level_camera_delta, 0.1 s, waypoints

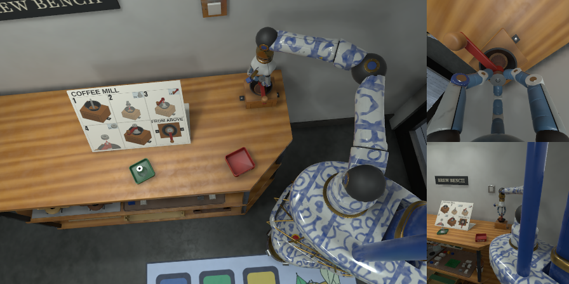R 123 1143 687, 1 100 1, -37 0 93, 23, tips 0 -18 146, 15 11 146, -18 11 147. Base. Camera 1294, -6 94 35, 100 6 0

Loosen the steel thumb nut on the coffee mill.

R498500498499416500486t500511495i486492492m516491492 B501500500
